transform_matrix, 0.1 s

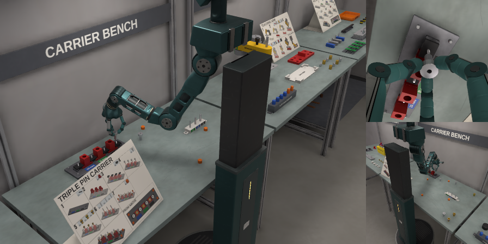R 528 169 100, -1 1 -100, -100 7 1, 21, tips 0 -16 151, 18 10 152, -17 10 152. Base. Camera -856 1192 1174, 57 -64 -52, -75 -66 -1
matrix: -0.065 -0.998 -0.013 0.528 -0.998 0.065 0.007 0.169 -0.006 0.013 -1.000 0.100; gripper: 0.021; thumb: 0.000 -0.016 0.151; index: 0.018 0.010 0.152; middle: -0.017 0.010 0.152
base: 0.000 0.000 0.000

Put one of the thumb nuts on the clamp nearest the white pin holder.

matrix: -0.066 -0.997 -0.038 0.528 -0.998 0.065 0.017 0.167 -0.015 0.039 -0.999 0.092; gripper: 0.006; thumb: 0.000 -0.006 0.147; index: 0.000 0.002 0.142; middle: 0.000 0.004 0.143
